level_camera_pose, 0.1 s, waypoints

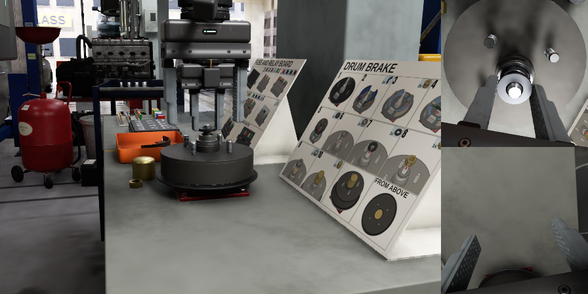R -20 78 579, 0 100 0, -96 0 -26, 80. L -27 137 869, 0 100 0, 96 0 26, 37. Camera 274, 0 21 98, 100 0 0
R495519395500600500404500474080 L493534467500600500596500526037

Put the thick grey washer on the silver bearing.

R495519395500600501404500473080 L493536467501600500597500526000
